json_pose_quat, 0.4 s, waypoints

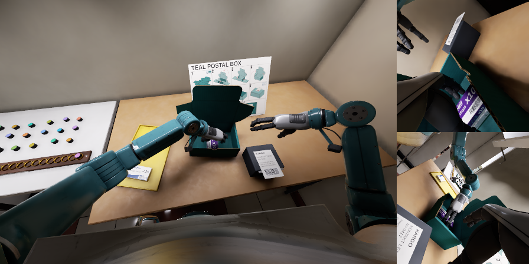R 396 -303 1001, 32 17 -93, 26 93 25, 96, tips 15 -12 123, 21 105 124, 4 106 126. L 457 -111 872, 32 -3 -95, 10 99 0, 76, tips 14 -1 125, 21 -92 125, 4 -92 125. Base. Head -6 54. Camera 121 -7 1416, 59 -6 -81, -10 -99 0
{"right": {"position": [0.396, -0.303, 1.001], "rotation": [0.146, 0.148, 0.972, 0.108], "gripper": 0.096, "thumb": [0.015, -0.012, 0.123], "index": [0.021, 0.105, 0.124], "middle": [0.004, 0.106, 0.126]}, "left": {"position": [0.457, -0.111, 0.872], "rotation": [0.160, 0.051, 0.986, -0.009], "gripper": 0.076, "thumb": [0.014, -0.001, 0.125], "index": [0.021, -0.092, 0.125], "middle": [0.004, -0.092, 0.125]}, "base": [0.000, 0.000, 0.000], "head": [-0.101, 0.941]}

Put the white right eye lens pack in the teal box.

{"right": {"thumb": [0.015, -0.013, 0.123]}, "left": {"position": [0.455, -0.104, 0.945], "rotation": [0.161, 0.072, 0.984, -0.014], "thumb": [0.015, -0.001, 0.125], "middle": [0.005, -0.092, 0.125]}}
